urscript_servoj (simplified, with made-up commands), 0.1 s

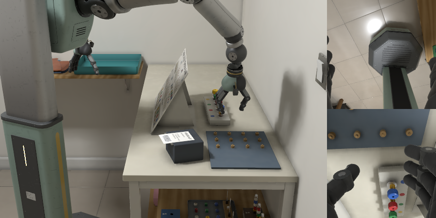R joints 40 107 -79 96 -42 14 -30, 292 -656 128, 16 7 -98, -44 90 -1, 59, tips 0 -39 145, 23 38 146, 0 38 147, -23 38 147. L joints 95 36 -116 112 -67 -5 -105, 454 170 137, 0 0 -100, 0 -100 0, 126, tips 0 76 145, 23 -74 147, 0 -74 147, -23 -74 147. Torso joints 832. Base. Camera -1171 -1075 721, 83 41 -37, 44 -90 -1
right: servoj([0.7023, 1.8614, -1.3859, 1.6786, -0.7305, 0.2378, -0.5269])
right: rq_move(136)
right: set_thumb([0.000, -0.039, 0.145])
right: set_index([0.023, 0.038, 0.146])
right: set_middle([0.000, 0.038, 0.147])
right: set_ring([-0.023, 0.038, 0.147])
left: servoj([1.6585, 0.6283, -2.0228, 1.9633, -1.1721, -0.0834, -1.8392])
left: rq_move(0)
left: set_thumb([0.000, 0.076, 0.145])
left: set_index([0.023, -0.074, 0.147])
left: set_middle([0.000, -0.074, 0.147])
left: set_ring([-0.023, -0.074, 0.147])
set_torso([0.832])
set_base([0.000, 0.000, 0.0000])

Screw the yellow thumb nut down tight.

halt
